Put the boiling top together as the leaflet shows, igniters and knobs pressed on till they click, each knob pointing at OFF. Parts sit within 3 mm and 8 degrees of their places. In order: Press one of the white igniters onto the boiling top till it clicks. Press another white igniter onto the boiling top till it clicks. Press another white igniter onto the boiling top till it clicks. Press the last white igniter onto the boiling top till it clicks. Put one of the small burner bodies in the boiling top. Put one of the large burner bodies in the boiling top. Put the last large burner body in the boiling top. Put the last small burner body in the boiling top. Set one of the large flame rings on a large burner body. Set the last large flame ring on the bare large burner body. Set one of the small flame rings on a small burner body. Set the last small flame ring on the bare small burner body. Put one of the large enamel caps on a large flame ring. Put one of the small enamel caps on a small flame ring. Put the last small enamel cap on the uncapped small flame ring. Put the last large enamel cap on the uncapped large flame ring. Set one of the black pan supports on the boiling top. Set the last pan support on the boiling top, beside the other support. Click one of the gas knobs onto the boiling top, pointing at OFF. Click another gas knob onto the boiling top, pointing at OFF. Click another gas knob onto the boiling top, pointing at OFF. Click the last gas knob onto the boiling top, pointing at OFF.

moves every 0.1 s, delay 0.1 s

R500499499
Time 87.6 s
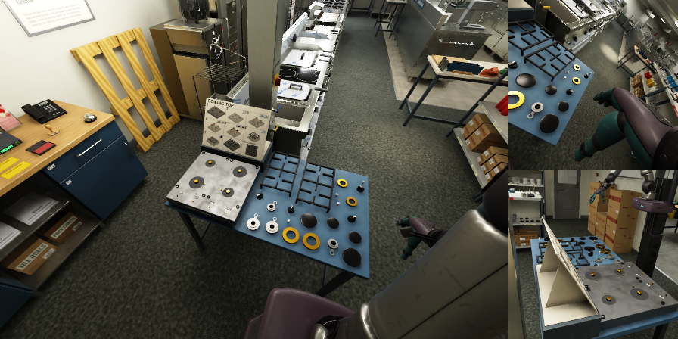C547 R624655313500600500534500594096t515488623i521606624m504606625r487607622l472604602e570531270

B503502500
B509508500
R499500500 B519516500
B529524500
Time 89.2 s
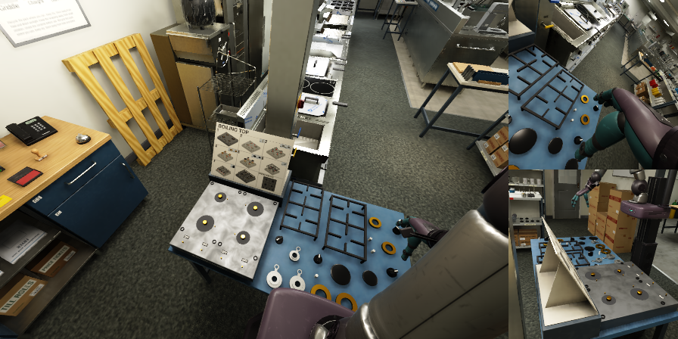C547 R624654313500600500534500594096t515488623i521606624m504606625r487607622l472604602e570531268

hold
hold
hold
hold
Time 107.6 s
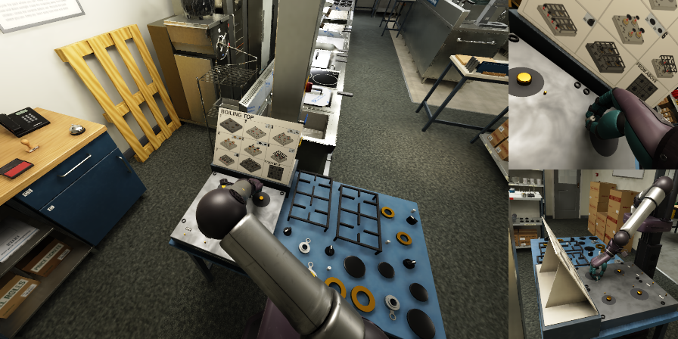C547 R497696386500600501533499594000t516539624i524556625m506553624r490543556l478542551e486582296

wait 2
R501500499t502518493i498492497m500492497
R501500498t500506498i499497499m500497499
Rt500499500i500501500m500501500
R501500498t500497500i500503500m500503500
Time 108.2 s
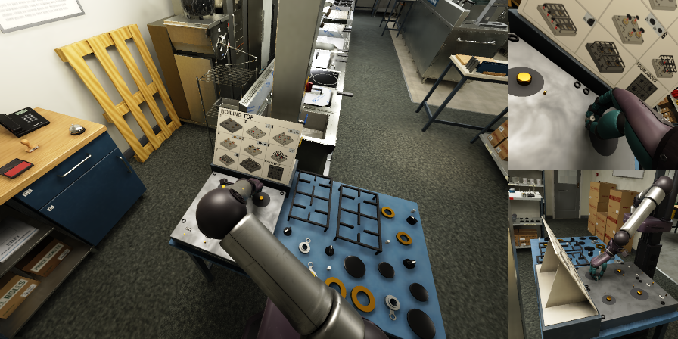C547 R497696385500600501533499594002t516538624i524557625m506553625r490543556l478542551e486581296

R505495496t500496500i500505500m500505500
R511488494t499489500i500511500m500513500r500498504l500500503
R527485489i500511500m500515501r500499503l500499503
R544486484t499494500i499507500m500508501r500498507l501498506
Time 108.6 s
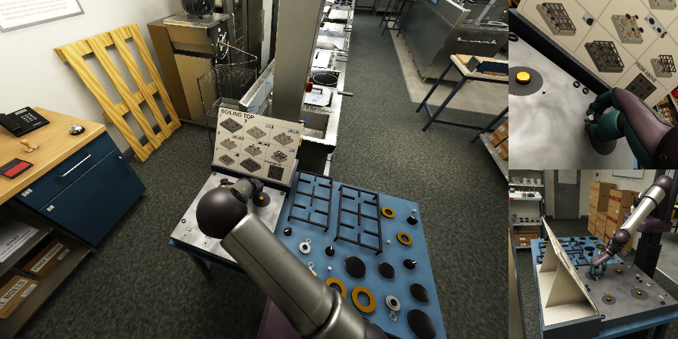C547 R500693384500600501533499594023t515529624i524568625m506566625r490542558l478541553e488578295

R557491480t500498500i499500500r500499504
R563494478i500497500m500498500r500500504l500500503
R564496477i500497500r500500502l500500502
R565496476r500500502
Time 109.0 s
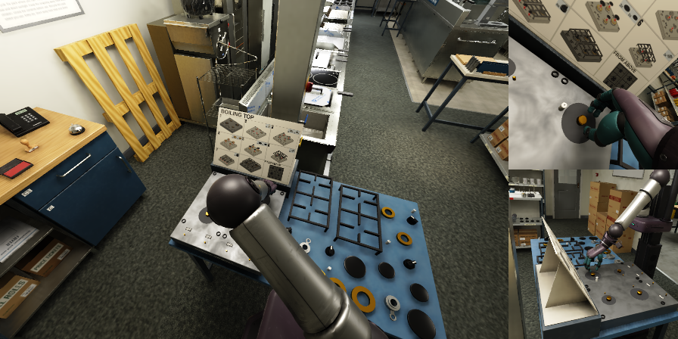C547 R517691378500600501533499594026t515527624i524568625m506567625r490541563l478540558e496570299

R566497476
R566498476r500499501l501500501
R565499476r500499501
R565499476r500499501e543489517
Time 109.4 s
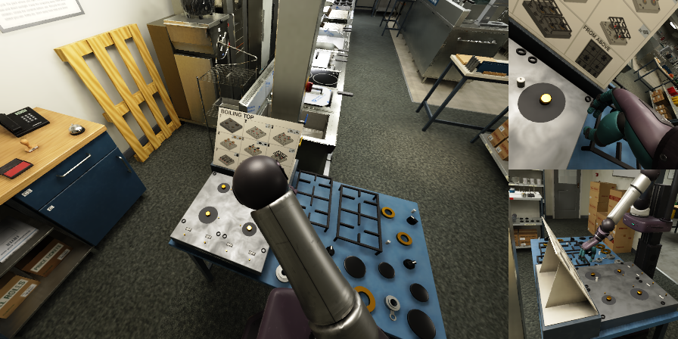C547 R539690371500600501533499594025t515527624i524567625m506567625r490541565l479539559e510564305

R565499476
R565499476
R565499477
R565499476
